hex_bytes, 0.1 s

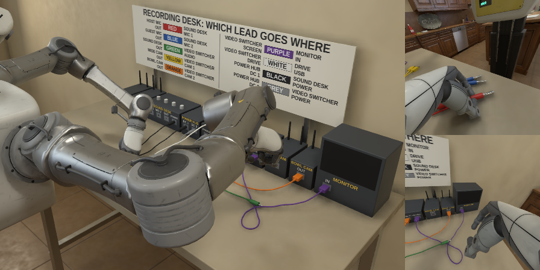R 140 518 876, -6 91 42, 99 0 12, 10, tips 17 32 122, 18 69 124, 7 47 80, -11 43 71. L -291 744 1208, -41 91 -9, -22 0 98, 0, tips 18 -40 121, 19 -62 123, 7 -47 71, -11 -44 63. Base. Camera 1609, 0 45 89, 100 0 0

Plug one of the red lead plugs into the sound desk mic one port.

800800800800800800E7B80080080080080080080080080080080080084F8057537F780280DFFF7F982D8157F67CC8218007F97F38007F67F4800800800
